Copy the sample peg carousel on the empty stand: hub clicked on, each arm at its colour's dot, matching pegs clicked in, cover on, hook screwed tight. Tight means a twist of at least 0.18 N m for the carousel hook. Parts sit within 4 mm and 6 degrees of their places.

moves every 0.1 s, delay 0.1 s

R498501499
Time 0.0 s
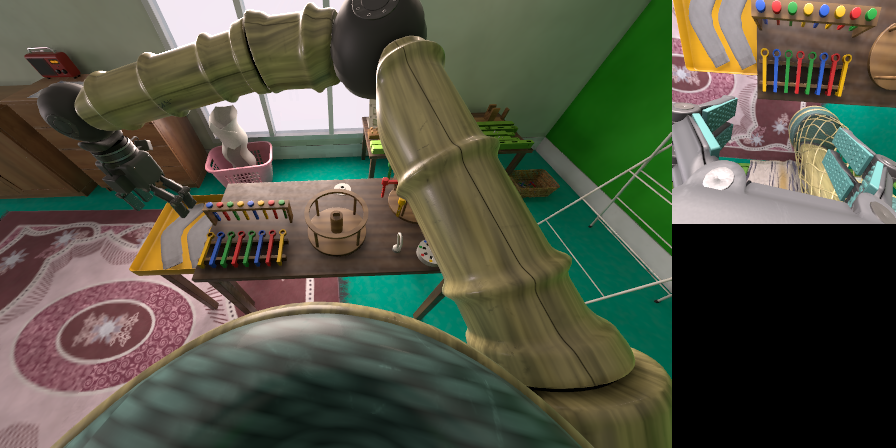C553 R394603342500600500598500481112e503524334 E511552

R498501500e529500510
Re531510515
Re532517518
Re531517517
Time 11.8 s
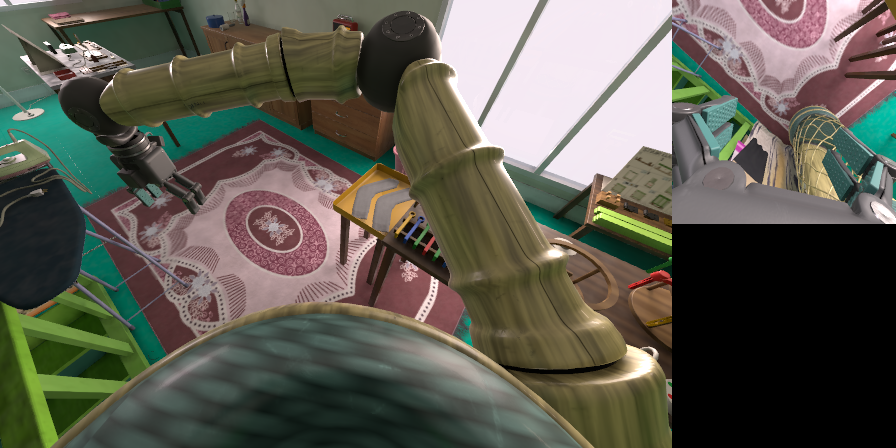C552 R402603345499600500598501481112e520531343 E511552

hold
hold
hold
E490497
E466489
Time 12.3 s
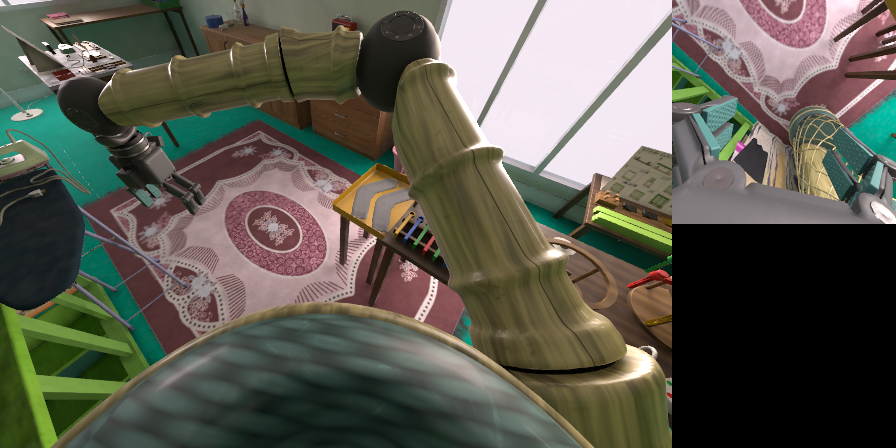C552 R401603345500600500598500481112e520531343 E511552

E440481
E427476
E437480
hold
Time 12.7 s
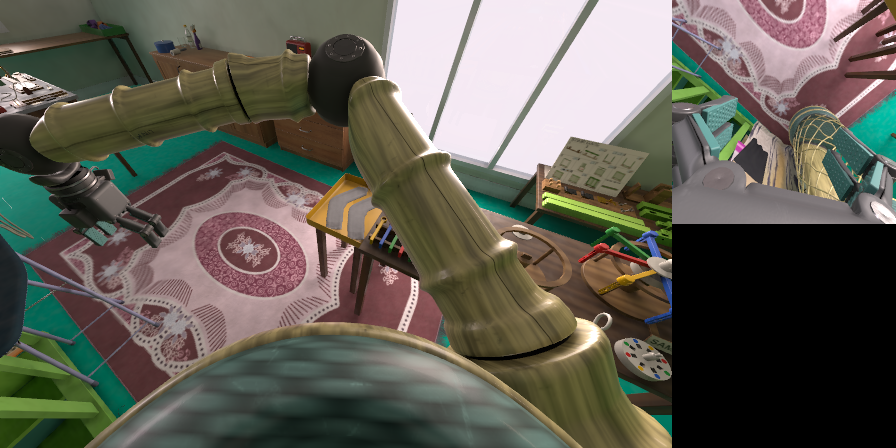C549 R381605323500600500600500501112e498533344 E500549

hold
hold
hold
hold
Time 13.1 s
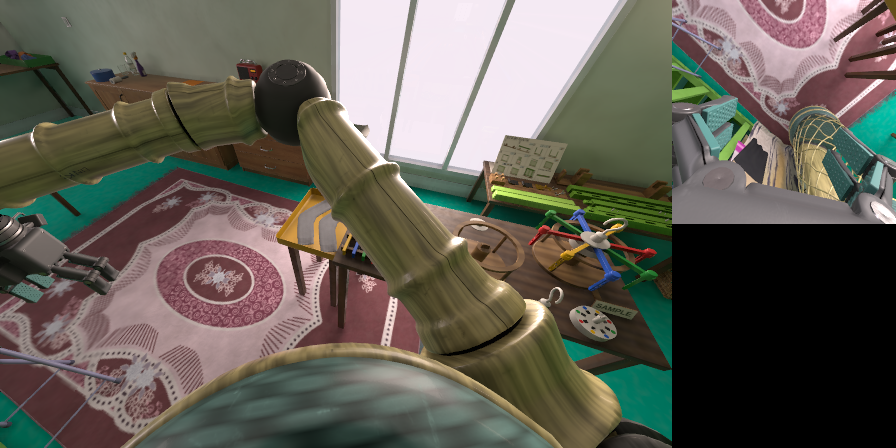C546 R370605306500600500599500515112e483533343 E492546

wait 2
R500499500
R500495500e500492500
R500488500e500484500
R500481499e500477499
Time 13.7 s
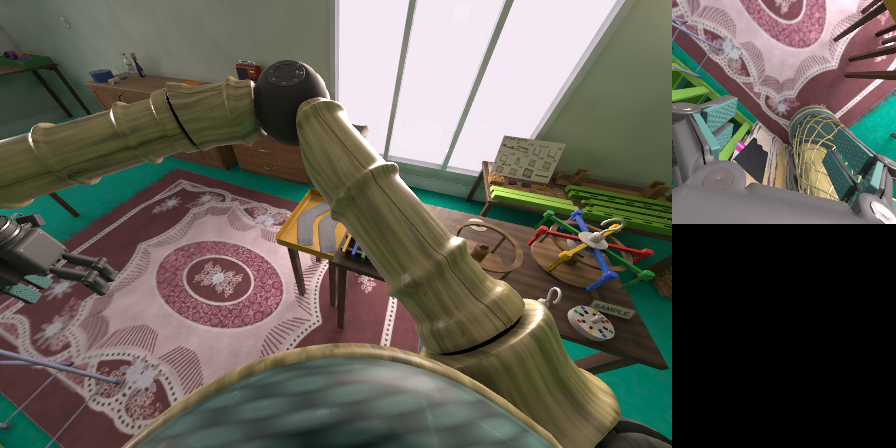C546 R370605305500600500599500515112e483535342 E492546

R500475499e501475499
R500472500e501474499
R501475500e501475499
R500480500e501477499
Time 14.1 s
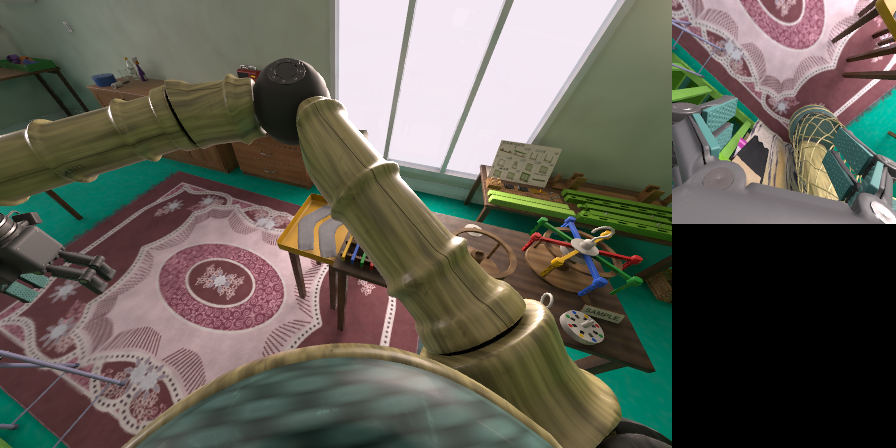C546 R370603305500600500599500515112e483534342 E492546

R500483500e500479500
R500482500e500478500
R500480500e500477500
R500480500e500477500
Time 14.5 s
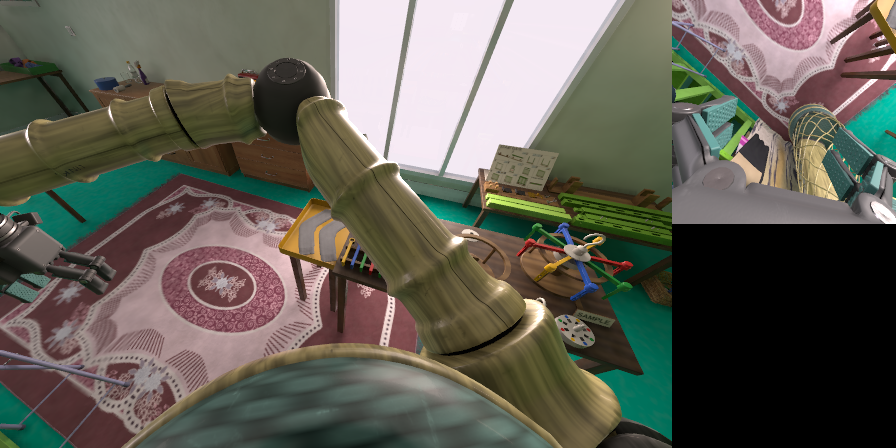C546 R370604305500600500599500515112e483534342 E492546

R500484500e500478500
R500490500e500484500
hold
hold
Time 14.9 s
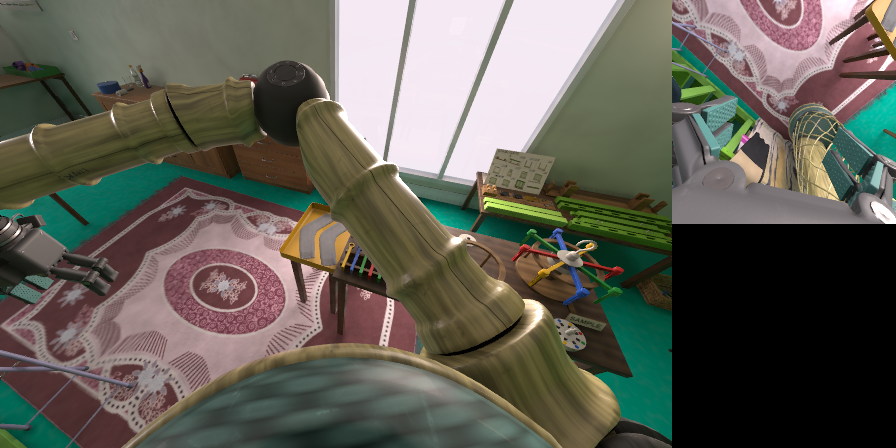C546 R370606306500600500599500515112e483534343 E492546

hold
hold
hold
hold
R501503501501500500500
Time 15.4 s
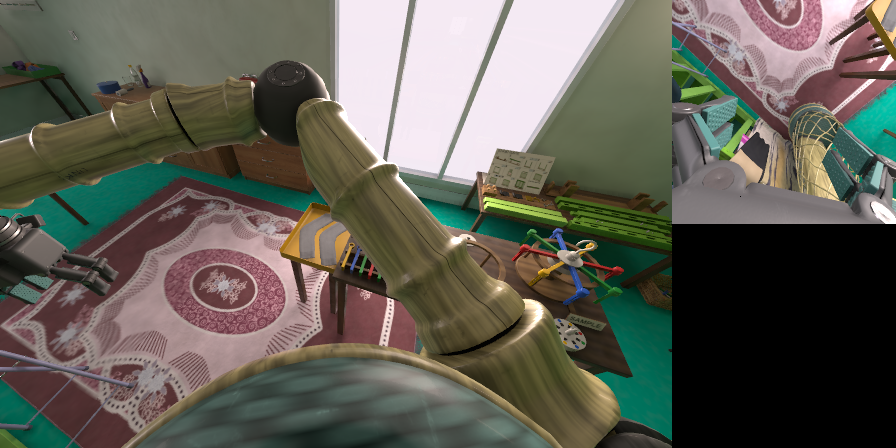C546 R370605305500600500599500515112e483534343 E492546

R501506505503501501500
R501510510505501502500e504492499
R502514515507501503500e506487498
R504517519509502505500e509483498
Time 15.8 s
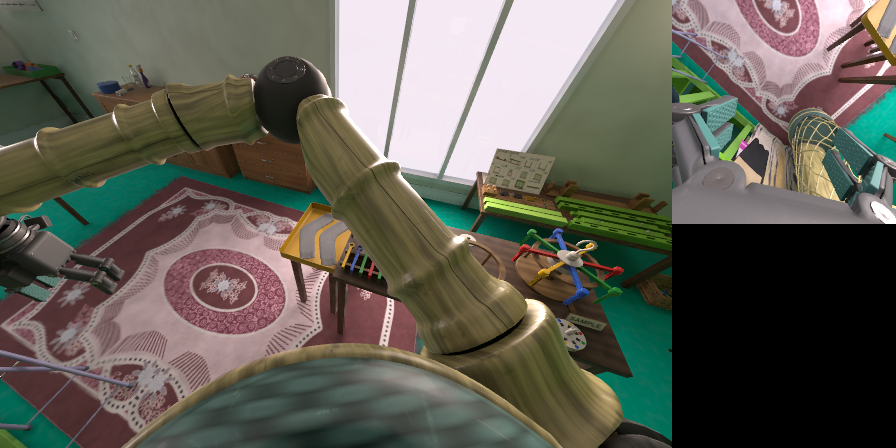C546 R370609309498600505599502514112e483532342 E492546

R506519524510502506500e510481498
R508521529512501506500e511479496
R511522534513500506500e512477495
R515523537513499507500e514474494
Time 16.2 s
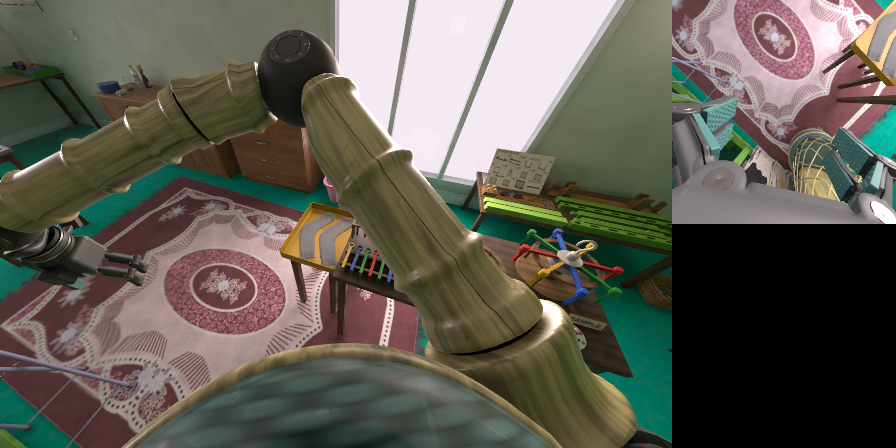C546 R373617320490597521599508512112e487525341 E492546

R520522541513498508500e516470493
R525522543513496508500e517469492
R530521543512494507500e518469490
R535520542511493506500e518469489
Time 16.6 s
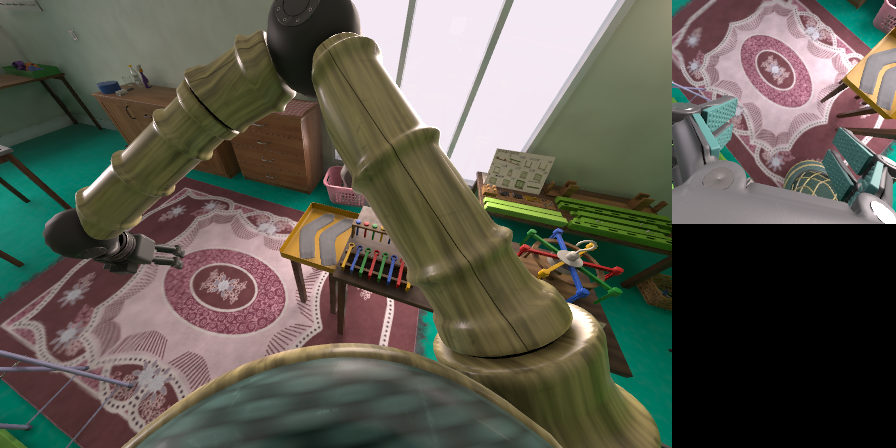C546 R382627338477589538597516519112e493514339 E492546

R540519541509491505500e519469488
R547518540506490503500e520469487
R555518538503490501500e520470486
R561516537501490499500e520471486
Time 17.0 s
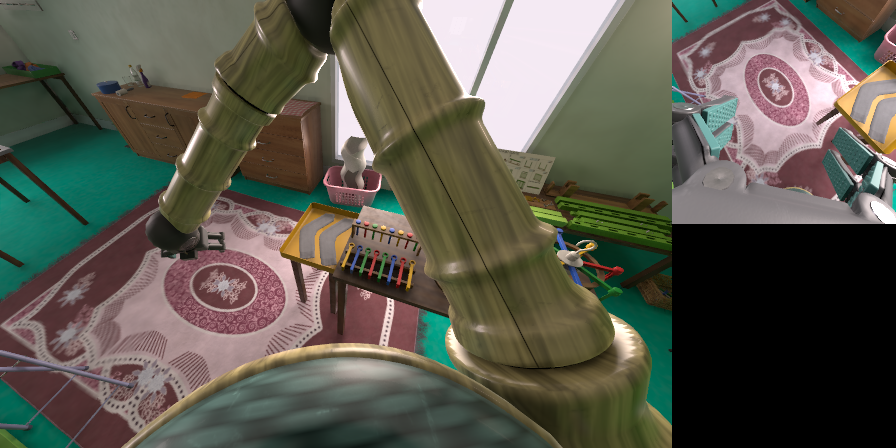C546 R401635356466583544592520534112e501502334 E492546

R566515536500491497500e519474486
R570513534499492495500e517476485
R575512531497493493500e515476483
R579509527495494492500e512477482
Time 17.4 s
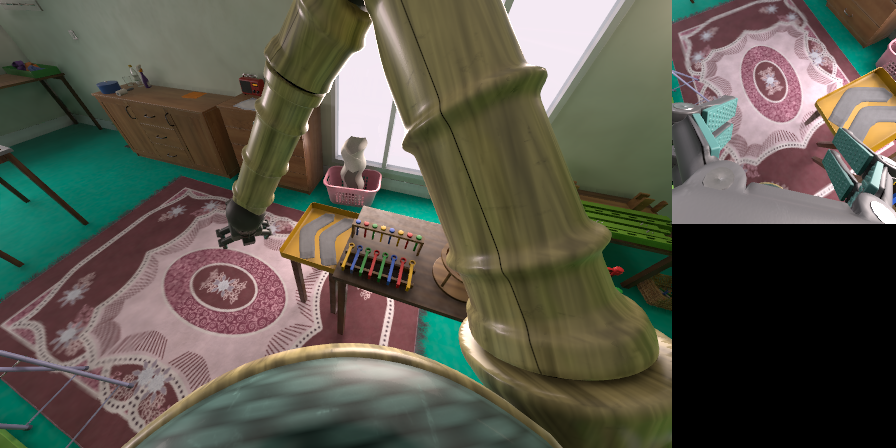C546 R430641371464585539587516547112e510492331 E492546

R582507522494496491500e510477481
R584504516493497490500
R584502509492498489500
R583500504491499489500e503481480
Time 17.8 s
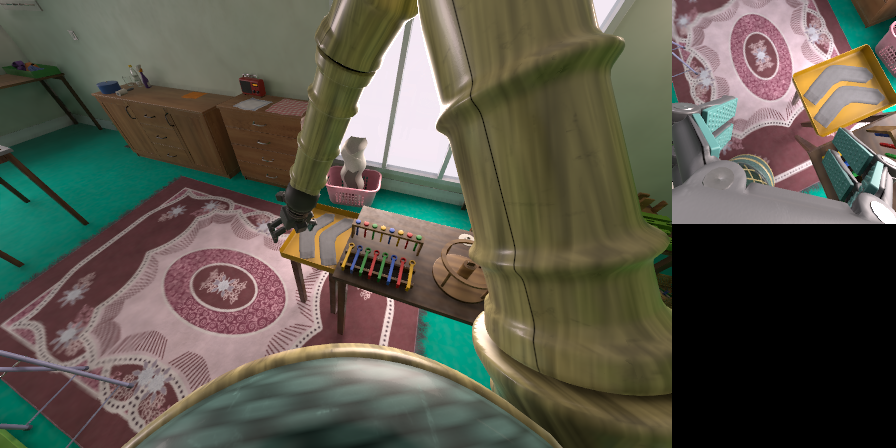C546 R467644379472592528585510552112e520485327 E492546

R579498499491500489500e504483482
R576496495491501489500
R571494492491502490500
R563493489491502491500e502488485
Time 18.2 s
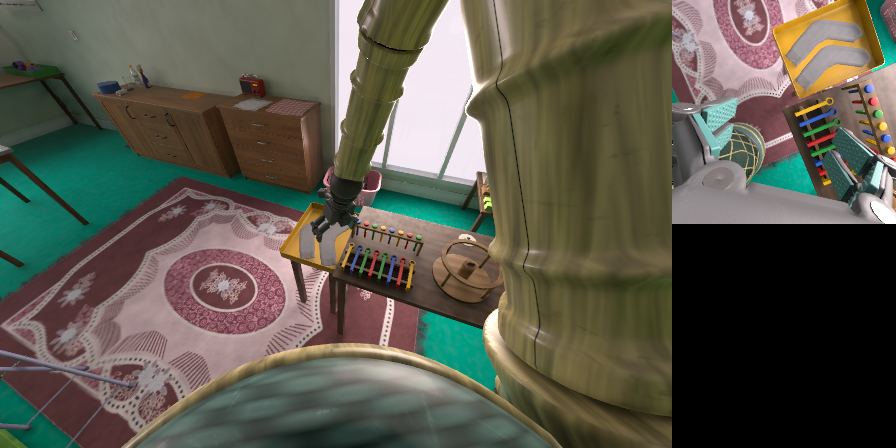C546 R501642378485598515586505551112e525478322 E492546

R555493489492502492500e502490487
R547493489493502492500e500491488
R538494490494502493500
R528495492496502495500
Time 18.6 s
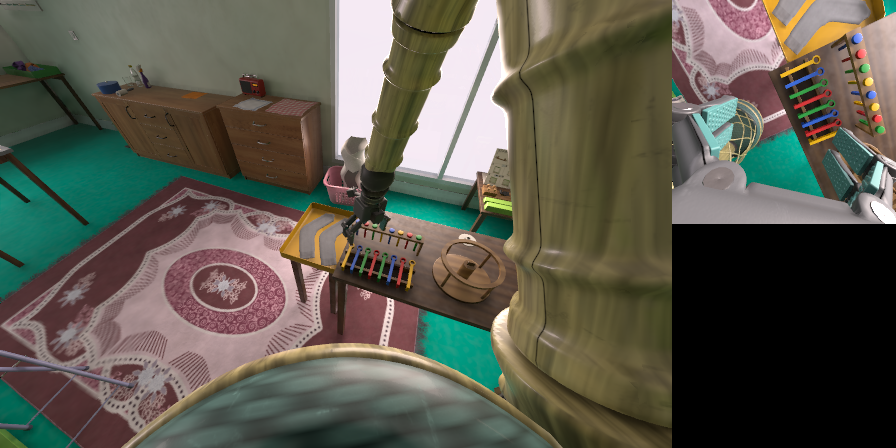C546 R524639373496600503588502548112e530474318 E492546

R519497494497502497500
R509499497498501498500
R502500499
hold
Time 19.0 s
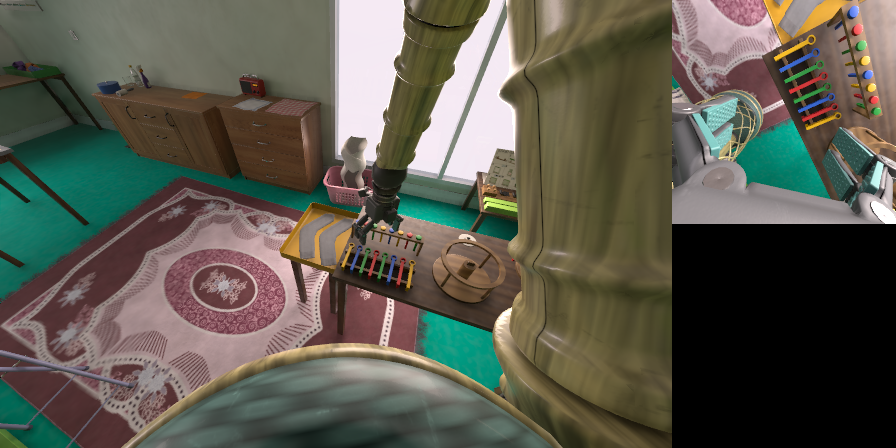C546 R532637370499600499589501546112e530473317 E492546

R499501500
hold
hold
hold
